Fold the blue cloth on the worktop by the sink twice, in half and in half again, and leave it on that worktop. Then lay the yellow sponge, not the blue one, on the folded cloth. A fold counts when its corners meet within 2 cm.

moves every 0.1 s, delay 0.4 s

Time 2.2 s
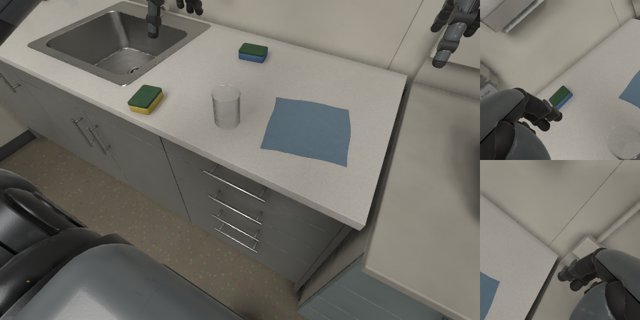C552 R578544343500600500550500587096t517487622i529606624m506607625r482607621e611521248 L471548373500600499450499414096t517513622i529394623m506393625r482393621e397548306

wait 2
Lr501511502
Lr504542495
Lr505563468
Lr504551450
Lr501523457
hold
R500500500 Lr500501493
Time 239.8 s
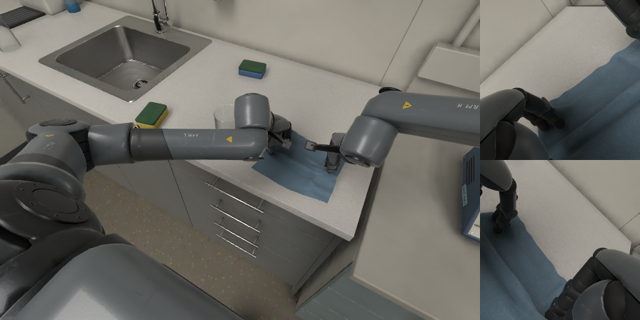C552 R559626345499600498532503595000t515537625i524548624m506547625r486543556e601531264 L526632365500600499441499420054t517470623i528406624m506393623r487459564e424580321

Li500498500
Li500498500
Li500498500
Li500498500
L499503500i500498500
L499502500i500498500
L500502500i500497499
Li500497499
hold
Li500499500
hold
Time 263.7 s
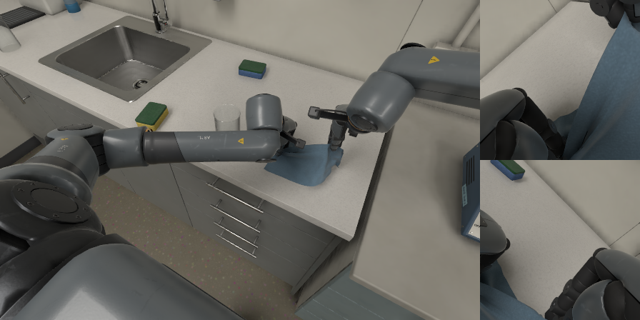C552 R557609350499600498530502595000t515537625i524547624m506547625r486543556e601524262 L530632364499600498446497416000t516465625i524451624m506451625r487460560e429583321

Lr500499499
Lr500499499
L498503501r500499499
R501500500 L497499502500501500500r500499499
R502500499 L496494503500502500500
R503500497 L496489503500502500500
R503500497501499500500 L497488503501502500500
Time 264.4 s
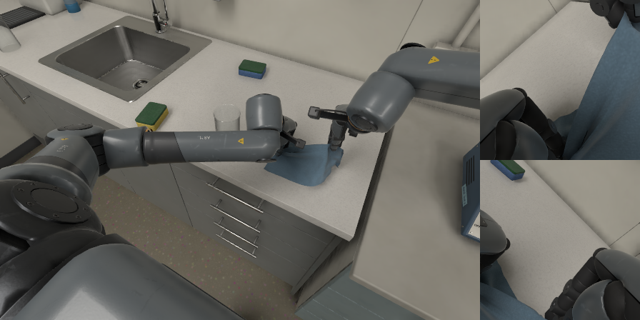C552 R557609350499600498530502595000t515537625i524547624m506547625r486543556e601524262 L530632364499600498446497416000t516465625i524451624m506452625r487458557e429583321

R503500498 L498490502
R502500498 L499494501
hold
hold
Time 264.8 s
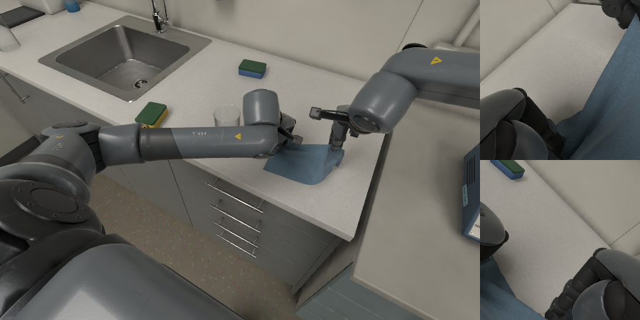C552 R558609349499600498530502595000t515537625i524547624m506547625r486543556e602523261 L529629365499600497444497417000t516465625i524451624m506452625r486457556e427581321

hold
hold
hold
R501499500
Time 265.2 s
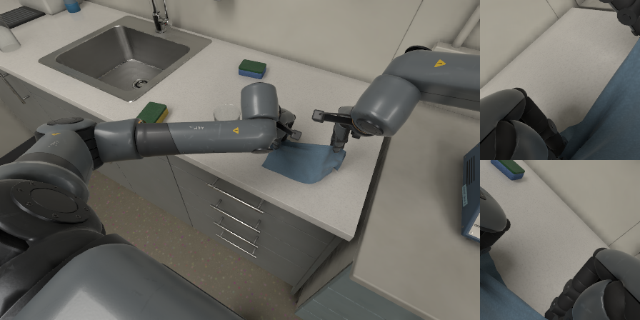C552 R558609348499600498529502596000t515537625i524547624m506547625r486543556e602523261 L528627366499600498444498417000t516465625i524451624m506452625r486457556e427580322

hold
R500499499
hold
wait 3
R501499500 L499491501500502500500
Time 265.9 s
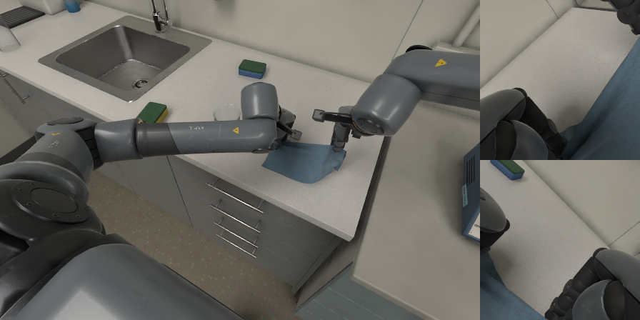C552 R558609348499600498529502596000t515537625i524547624m506547625r486543556e602523260 L528627366499600498444498417000t516465625i524451624m506452625r486457556e427580322

R502497501500501500500 L499480502500504500500
R504496502 L499471504500505500500
R505495504500501499500 L500467506501506499500
R508495511502502499500 L504469513502505498500
R511495519504502499500 L508476521503504497500
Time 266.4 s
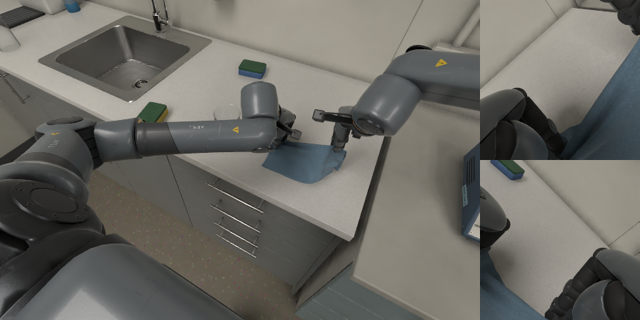C552 R559608348499600498529502596000t515537625i524547624m506547625r486543556e602523260 L528624366499600498442498419000t516465625i524451624m506452625r486457556e426578323

R512497523505501498500 L511484525504502497500
R512497523505501498500 L511490525504500497500
R510497519504501499500 L509494521504500497500
R508497514503500499500 L507496514503500498500
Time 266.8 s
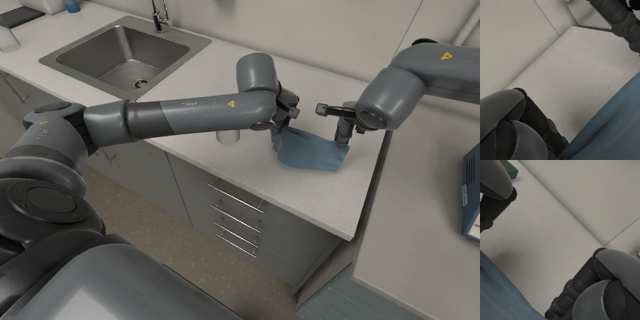C552 R562606352500600500532500595000t515537625i524547624m506547625r486543556e602523261 L529611371501600500436501423000t516465625i524451624m506452625r486457556e427573326

R504499507502500499500 L503497507
R501500502
hold
L500500500
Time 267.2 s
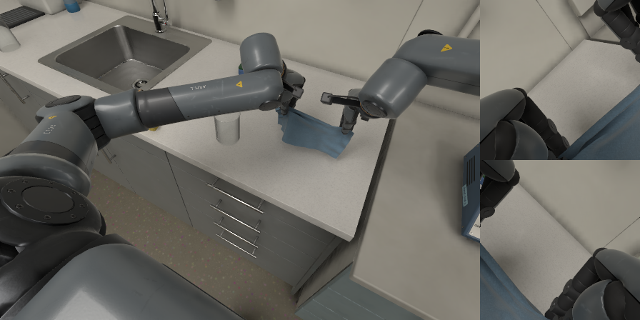C552 R566605361502600506533493594000t515537625i524547624m506547625r486543556e600525263 L534607381505600506435507424000t516465625i524451624m506452625r486457556e432573327

hold
hold
hold
hold
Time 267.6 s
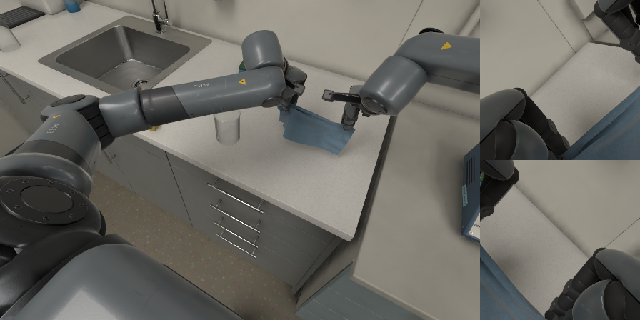C552 R567605363503600508533492594000t515537625i524547624m506547625r486543556e599525264 L534607382505600506435508424000t516465625i524451624m506452625r486457556e432573328

hold
hold
hold
hold
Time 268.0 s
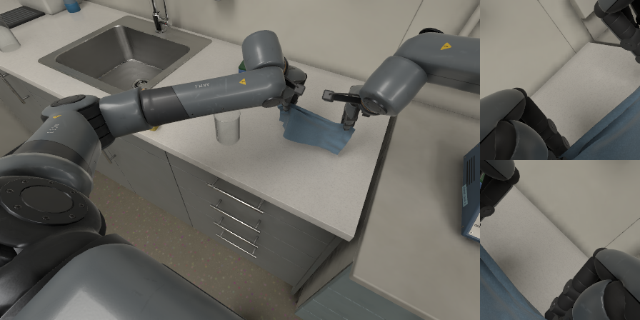C552 R567605363503600508533492594000t515537625i524547624m506547625r486543556e599525264 L535607382505600507436508424000t516465625i524451624m506452625r486457556e432573328

hold
hold
hold
hold
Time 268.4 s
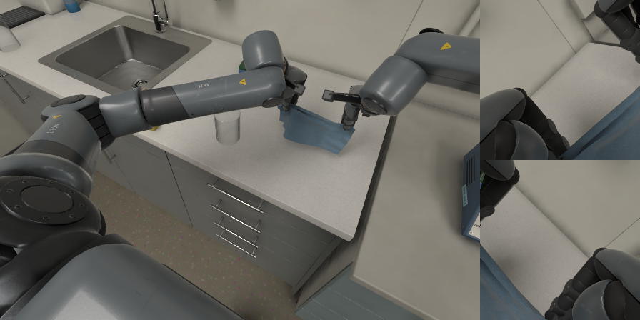C552 R567605363503600508533492594000t515537625i524547624m506547625r486543556e599525264 L535607382505600506435508424000t516465625i524451624m506452625r486457556e432573328

hold
hold
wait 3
L499500500501500499500
R500500499501500500500 L499500500503500499500e495498499
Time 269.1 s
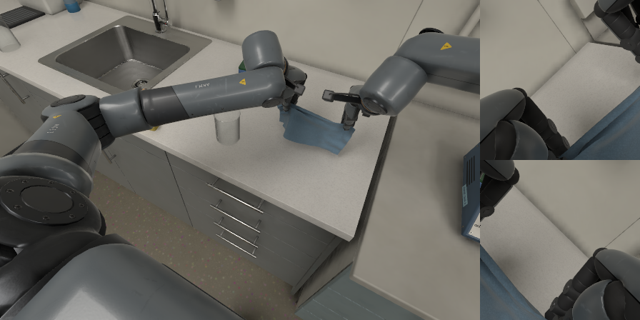C552 R567605363503600508533492594000t515537625i524547624m506547625r486543556e599525264 L535607382505600506436508424000t516465625i524451624m506452625r486457556e432573328

L499500499505500498500
R500499500501500500500 L500499498508500497500
L500500498509500497500
R500500499501500499500 L500500498510500497500
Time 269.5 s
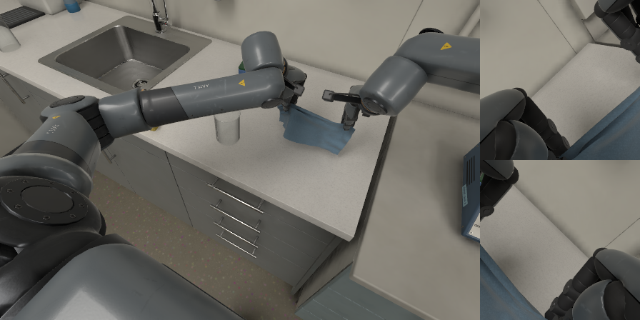C552 R567605363503600508533491594000t515537625i524547624m506547625r486543556e599525264 L534607382506599509436510424000t516465625i524451624m506452625r486457556e431573327

R500500499502500499500 L500500498510500499500
R500500499502501500500 L500501498510499502500
R500500500502501500500 L501500498509498503500
R501500500 L501501498508497504500
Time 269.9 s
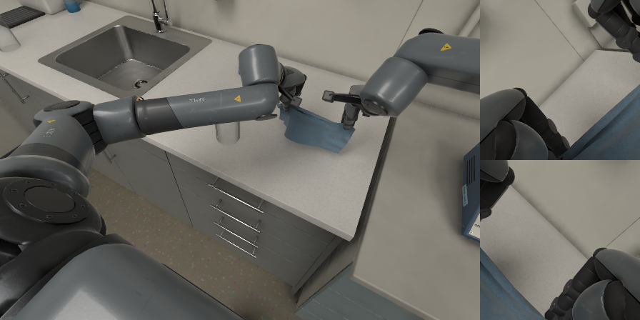C552 R567604363504599510533490594000t515537625i523547624m506547625r486543556e600525263 L535606382510597522436523426000t516465625i524451624m506452625r486457556e428575325

R500500500501501499500 L501501499508497504500
R500500500501501499500 L501500499506498503500
L501500499504499502500
R499499499 L501500499503500501500
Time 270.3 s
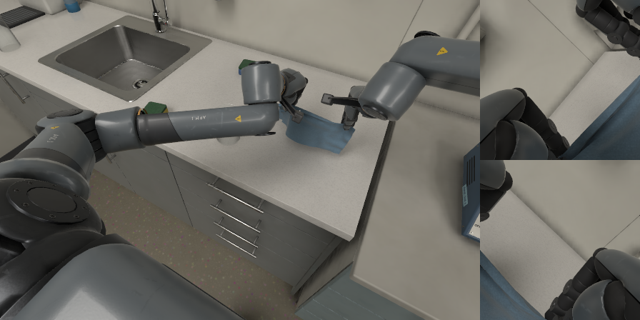C552 R567605363504599512534487593000t515537625i523547624m506547625r486543556e600525263 L534606382505593535437531428000t516465625i524451624m506452625r486457556e429578324

L500500499501500501500
hold
hold
hold
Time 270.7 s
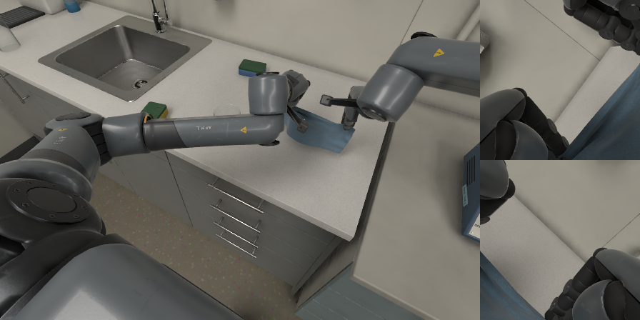C552 R567605363505599513534486593000t515537625i523547624m506547625r486543556e599524263 L535606382502591542437534430000t516465625i524451624m506452625r486457556e431579324

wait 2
R499500497503500499500 L498500497503498497500
R497501494506500498500 L496501494505496495500
R495501491509499497500 L495503491507494493500
R493502488510499496500 L493503489509493492500
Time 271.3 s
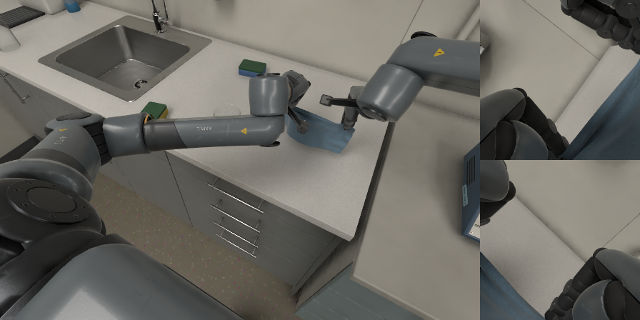C552 R567604363505599513534486593000t515537625i523547624m506547625r486543556e599524263 L535607381501591542437533430000t516465625i524451624m506452625r486457556e431579324

R491504485510499496500 L492504485509495492500
R490505484511498496500 L491506483509498493500e487509485
R491506484509498497500 L491506485507499495500
R493505487507499498500 L493505488505500497500
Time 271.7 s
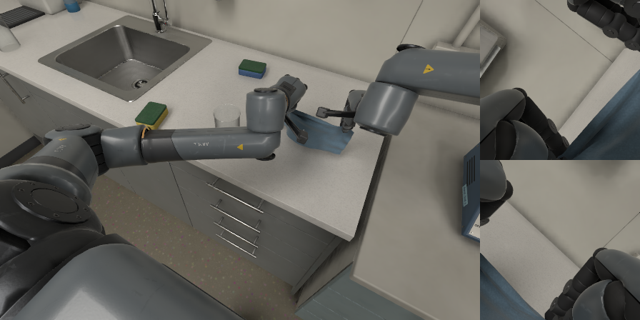C552 R565605359509596525533474591000t515537625i523547624m506547625r486543556e601523262 L533607378506585552447547429000t516465625i524451624m506452625r486457556e428585319

R496502493 L496503493503500498500
hold
hold
hold
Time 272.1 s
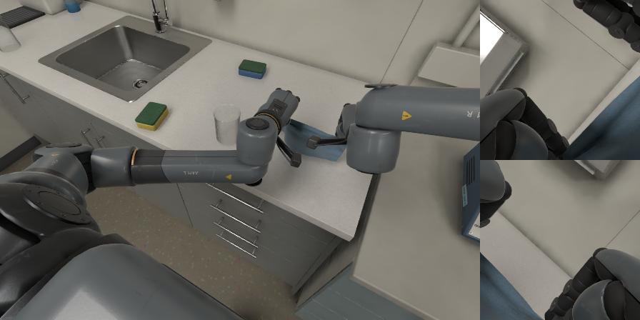C552 R562607353512592538529460587000t515537625i523547624m506547625r486543556e602524261 L529609372512579561453558434000t516465625i524451624m506452625r486457556e423589314

hold
hold
hold
hold
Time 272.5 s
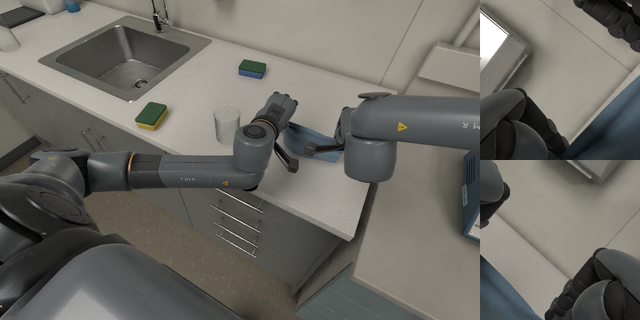C552 R561607353513591539529459587000t515537625i523547624m506547625r486543556e602524261 L529610371512578561454559434000t516465625i524451624m506452625r486457556e422589313

hold
R497504496e498500502 L498504496
R495508491501500500500e497501503 L495507492
R493512487e498504503 L492511488
R491514485e500508503 L492513485
R490515485501500499500 L492514484501500500500
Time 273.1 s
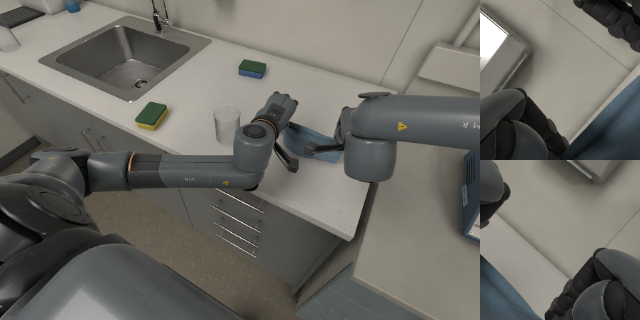C552 R561608353513591539529459587000t515537625i523547624m506547625r486543556e602524261 L529610371512578561454559434000t516465625i524451624m506452625r486457556e422589312

R491515485 L491514485
R491515484 L491514485
R491515485 L492514485
R492514486 L493513487
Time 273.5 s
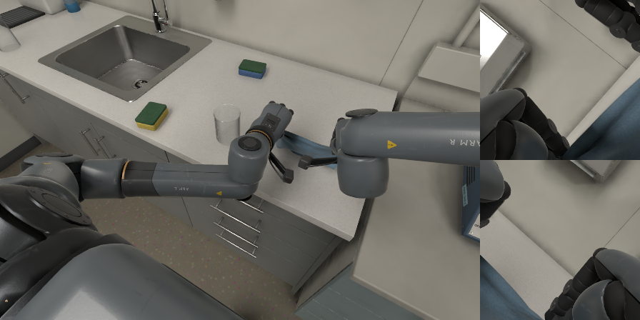C552 R558613347513591540529458586000t515537625i523547624m506547625r486543556e602527262 L526615366512578562453559434000t516465625i524451624m506452625r486457556e418590308

R493513487 L493512489e494500495
R495511490 L495510491e495499497
R496508493 L496507493
R497504496
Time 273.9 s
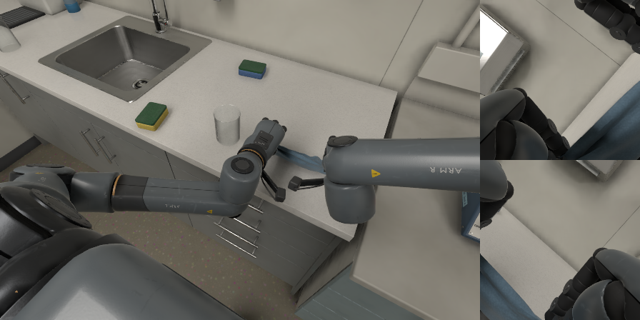C552 R554620340513591540529458586000t515537625i523547624m506547625r486543556e601531264 L522621359512577562453560435000t516465625i524451624m506452625r486457556e415592304

L499501499
L500500500
hold
R500500500
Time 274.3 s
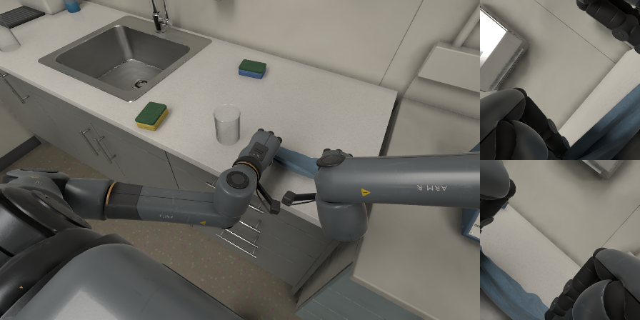C552 R552624336514591540529458586000t515537625i523547624m506547625r486543556e600534265 L519625355512577562453560435000t516465625i524451624m506452625r486457556e413591302

R498502497500499500500 L499502497
R496505492 L497504494
R494507488500499500500 L495505492499501500500
R493508487 L495506491
R494507490500499500500 L496506492
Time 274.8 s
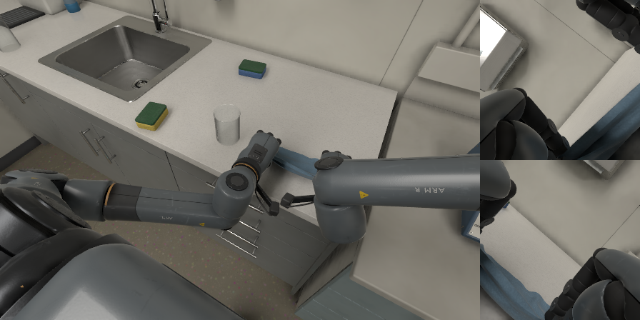C552 R551624336513591540528458586000t515537625i523547624m506547625r486543556e600534265 L519625355512577562453560435000t516465625i524451624m506452625r486457556e413591302

R496505493e495500504 L497504494
R498503496
hold
L500500500
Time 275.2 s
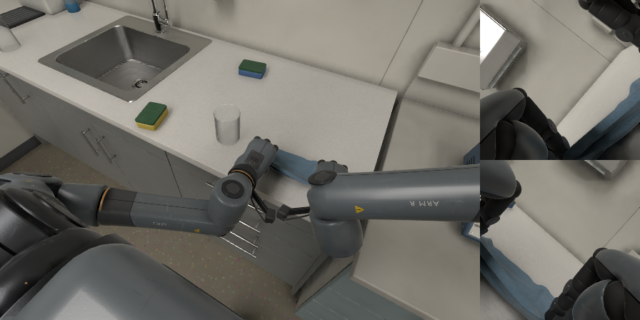C552 R549627331513591540527458586000t515537625i523547624m506547625r486543556e600536266 L517628352513578561453559435000t516465625i524451624m506452625r486457556e411591300

hold
R500500499 L500500499
R499500498 L499500498
R498500497 L498500496500501500500
R497500495 L497500495
R496500494 L496500494
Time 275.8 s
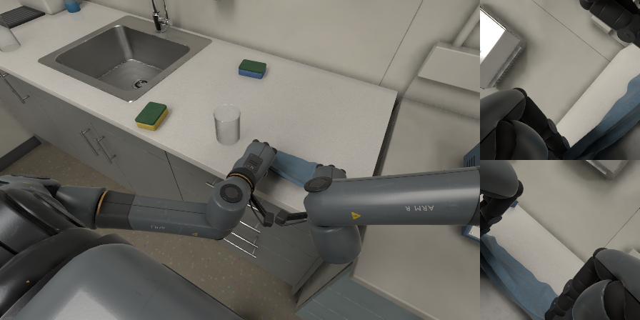C552 R548628330513591540527458587000t515537625i523547624m506547625r486543556e599536267 L517628351512578561453559435000t516465625i524451624m506452625r486457556e410591300

R497500495e497499502 L496500494
R498500497e497499502 L498500496
Re497499502
hold
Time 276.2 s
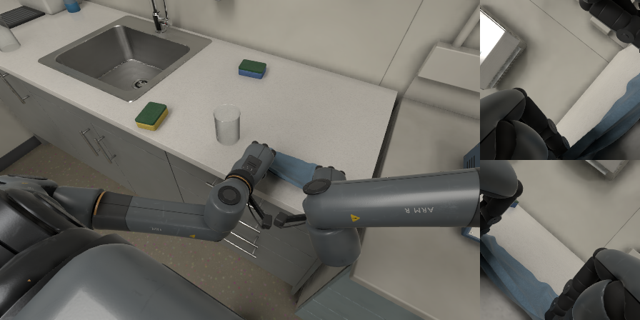C552 R547628328513591540527458587000t515537625i523547624m506547625r486543556e598536267 L516628349513578561452559435000t516465625i524451624m506452625r486457556e409590299

L500500500
R500500499
R500499500 L500499500
R502492504 L502494503500500501500
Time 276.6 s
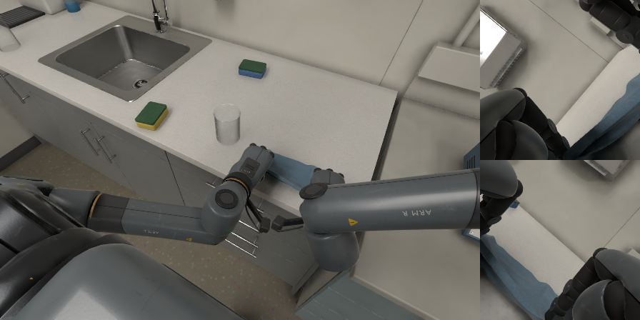C552 R546628327513591540527458587000t515537625i523547624m506547625r486543556e597535268 L515628348513578561452559435000t516465625i524451624m506452625r486457556e408590298

R505485509 L504487508
R508479513500500501500 L507481512501500500500e506496511
R510474517 L509479515502499500500e508497513
R511473519 L511478517
R513476521 L511478519501499501500
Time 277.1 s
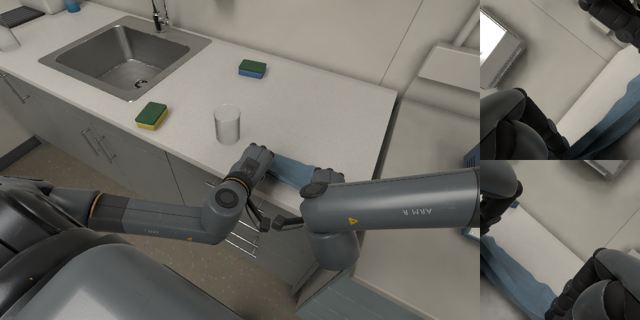C552 R547626328513591540527458587000t515537625i523547624m506547625r486543556e598532267 L516627349512578561452559435000t516465625i524451624m506452625r486457556e409590299

R514478523 L512479521
R515481525 L514482523
R515485526 L515486525
R517489528 L516490526501499500500e518499516
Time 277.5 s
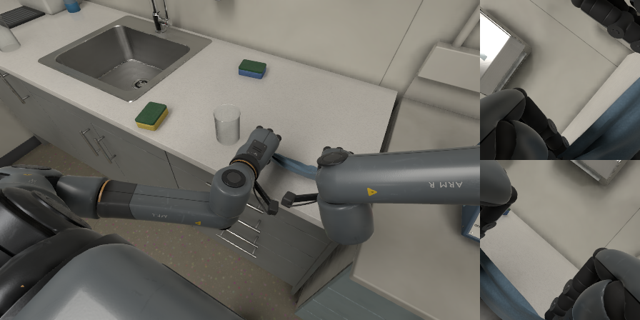C552 R551615336512591540527458587000t515537625i523547624m506547625r486543556e601524262 L520617356512577563452560435000t516465625i524451624m506452625r486457556e413589305

R517493529 L516494528501499501500
R517496528 L517497528
R516497526 L515498526
R514498523 L513498523
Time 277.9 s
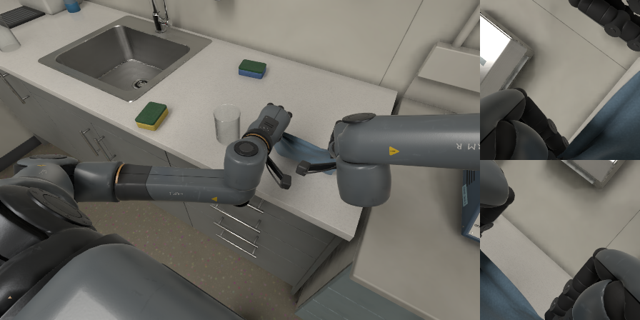C552 R558608347512591540527458587000t515537625i523547624m506547625r486543556e601521261 L526610367510577563452560435000t516465625i524451624m506452625r486457556e421589312

R511498519 L511498518
R508499514 L508499513501499500500
R505499507 L504499507
hold
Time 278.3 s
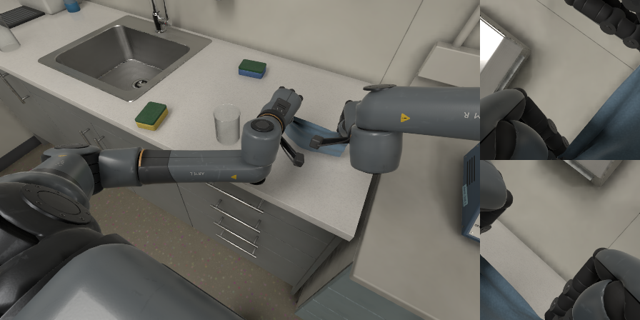C552 R565606359512591540527458587000t515537625i523547624m506547625r486543556e600522262 L533609379509577564452559435000t516465625i524451624m506452625r486457556e429589316

hold
hold
hold
hold
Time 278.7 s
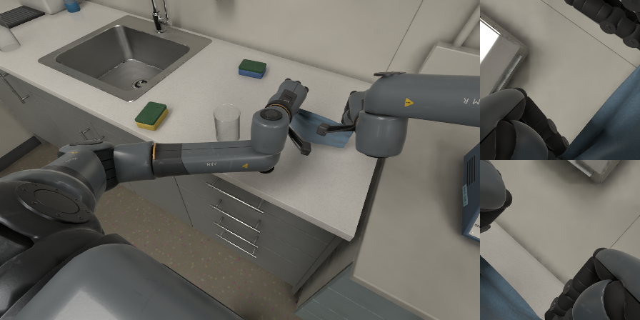C552 R568606365512591540527458587000t515537625i523547624m506547625r486543556e599523263 L536608384509576564453560435000t516465625i524451624m506452625r486457556e432590317

hold
R497505495 L497505495e496498499
R494511490501500499500 L494511490
R490514485 L491514484
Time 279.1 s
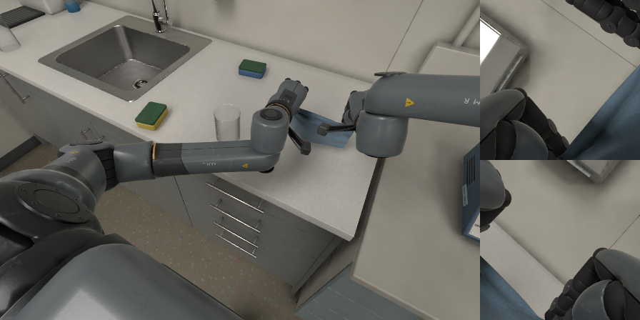C552 R568605365512591540527458587000t515537625i523547624m506547625r486543556e600523263 L536608384509576564453560435000t516465625i524451624m506452625r486457556e432590318

R488514481 L489514480
R487512478 L487511478
R486509476 L486508476
R485507476 L486507476e483498490
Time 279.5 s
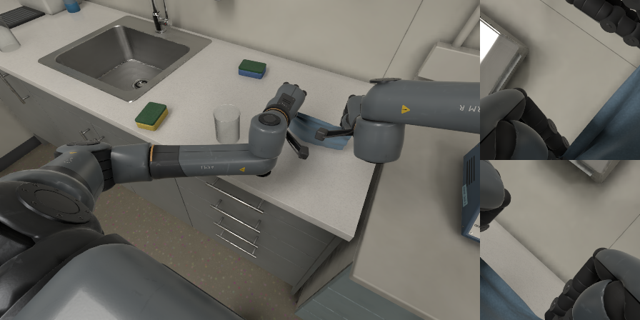C552 R567609362512590541527457586000t515537625i523547624m506547625r486543556e600525263 L534612381509576564453560436000t516465625i524451624m506452625r486457556e429591315

R486507476 L486506476
R487508478 L487507479
R489509481 L490508482
R491508486e497501503 L492507486
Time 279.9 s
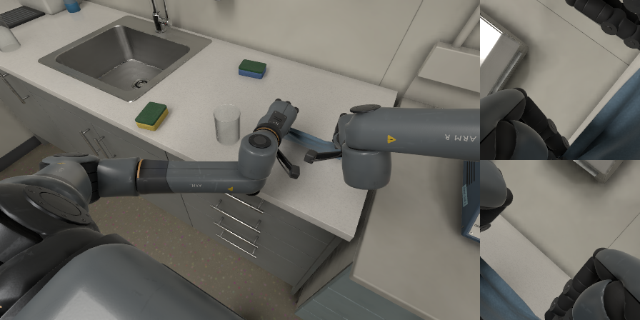C552 R561614352512590541527457586000t515537625i523547624m506547625r486543556e601527263 L528617370509576564453560436000t516465625i524451624m506452625r486457556e422592310

R494507490 L494505491
R496504494 L497503496
L500501498
R501500500
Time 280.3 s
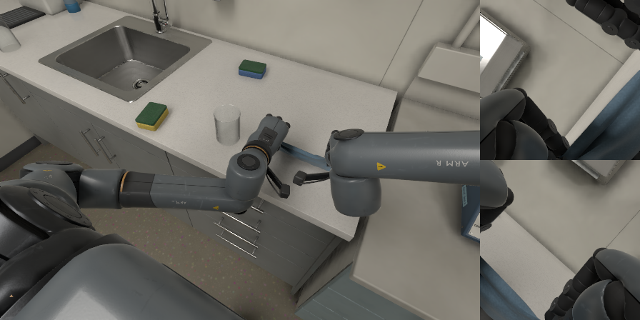C552 R555617343513590541527457586000t515537625i523547624m506547625r486543556e601528264 L523620362509576564453560436000t516465625i524451624m506452625r486457556e417592306

hold
hold
hold
R497504496 L498503497
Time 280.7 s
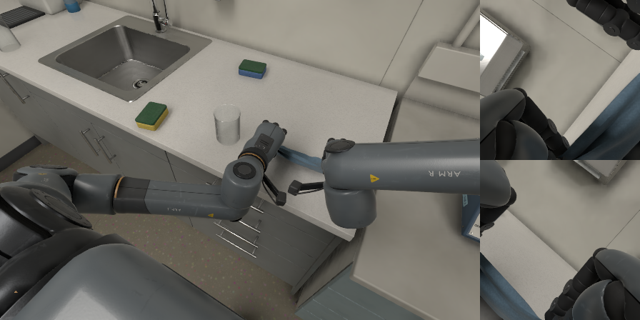C552 R554619341513590541527457586000t515537625i523547624m506547625r486543556e600528264 L522621360509576564453560436000t516465625i524451624m506452625r486457556e416592305

R495508492499500500500 L496507493
R493512488 L493511489
R492514486 L492512488
R492514486 L493512489500501499500
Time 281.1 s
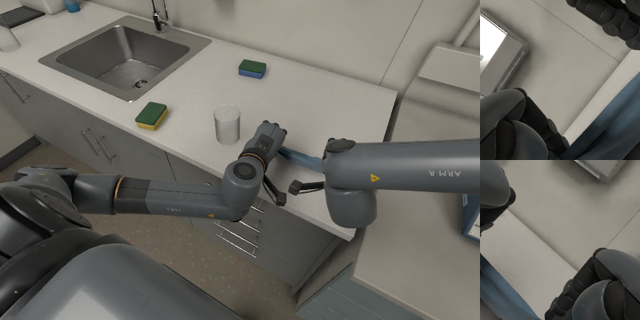C552 R554619340513590541527457586000t515537625i523547624m506547625r486543556e600529264 L522621359509576564453560436000t516465625i524451624m506452625r486457556e416592305

R493513488 L495510490e495498496
R494510490 L495508491500500500500
R495507492 L496505493
R497504496
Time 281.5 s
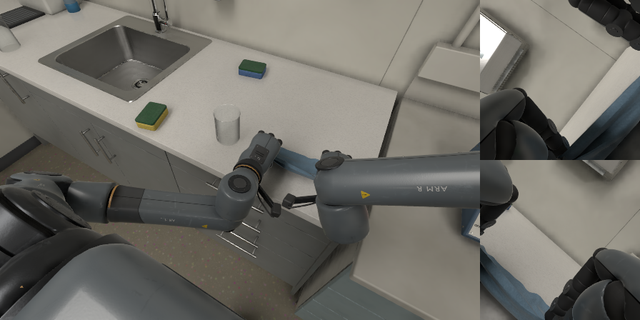C552 R551625334513591540527458587000t515537625i523547624m506547625r486543556e599533266 L519626354510576564453560436000t516465625i524451624m506452625r486457556e413593301

hold
R501500500 L500500500
hold
hold
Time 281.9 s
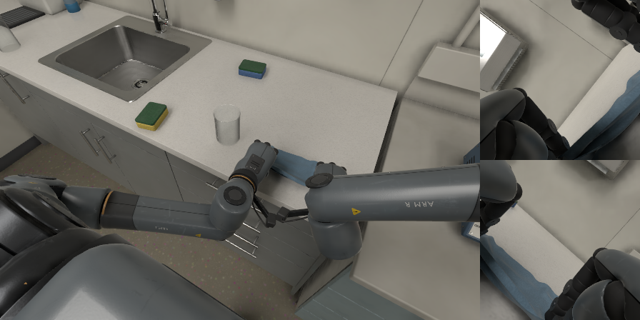C552 R548628331513591540527458587000t515537625i523547624m506547625r486543556e598535267 L517629351510576564453560436000t516465625i524451624m506452625r486457556e412592300

hold
R499500499501500500500e494496504 L500500499501500499500
R499500499503500499500e486489509 L499500499502501497500
R497500498505500498500e475484515 L498500498503502495500
R497500498507500498500e464481519 L497500498504502494500
R498500498508500498500e459483519 L497501497505502493500
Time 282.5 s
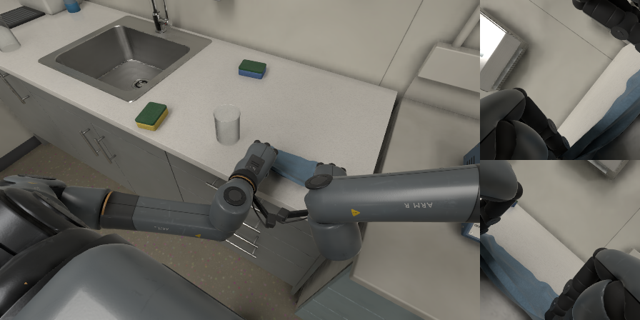C552 R549628331513590541527457586000t515537625i523547624m506547625r486543556e597535268 L517629351510576565453561436000t516465625i524451624m506452625r486457556e412592300

R499500497508500497500e461490516 L497501497505503493500
R499500497507500497500e468497512 L498501497504503494500
R499501497507501498500e476501509 L499501498504502494500
R499500498506501498500e481504507 L499500498504502494500
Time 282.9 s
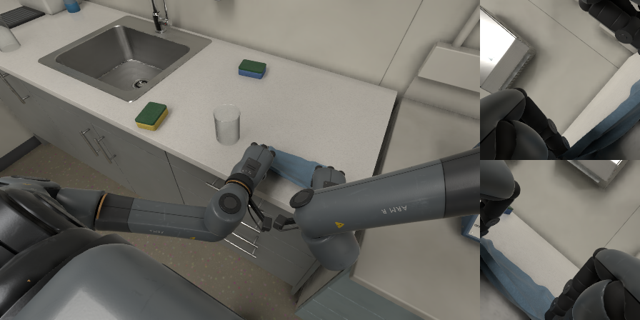C552 R548629330515586549525448582000t515537625i523547624m506547625r486543556e583527275 L517629351518570569457569441000t516465625i524451624m506452625r486457556e410591298

R499500499505500498500 L499501498503502496500
R499500499e493502502 L499500498502501498500
Re495500501
hold
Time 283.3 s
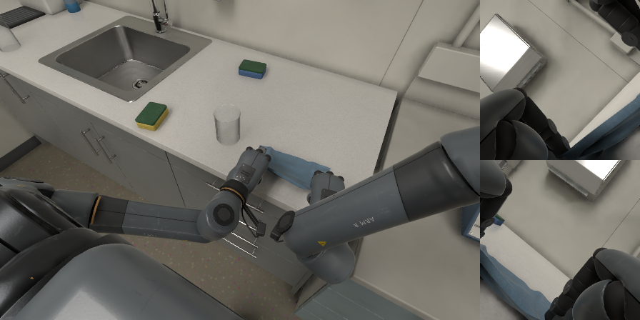C552 R548629330518579558524439576000t515537625i523547624m506547625r486543556e572527279 L516629350527564572462576448000t516465625i524451624m506452625r486457556e408590297

hold
hold
R500500500501500500500
Rm500488492 L500500500t505468486m500513492
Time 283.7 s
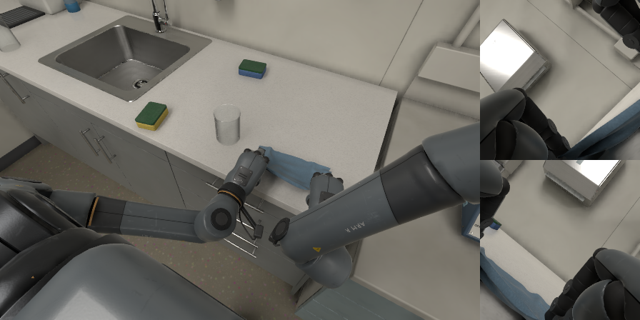C552 R548628330519578560523437574000t515537625i523547624m506547625r486543556e570527280 L516629349529562573463578449000t516465625i524451624m506452625r486457556e408590297

Rt504523490i500496498m500495495r500499502 Lt503477491i500506498m500506495r500501502
Rt502505497i501508501m500509499r500499505 Lt502494497i501493500m500492499r500501505
Rt501492499i501516502m500518500r500498509 Lt501506499i501485501m500488499r500503507
Rt502490499i502519501m500518501r500498508 Lt501510499i501485500m500484500r500502507
Rt501489500i501515499r500499505 Lt500512500i501486500m500487501r500501505
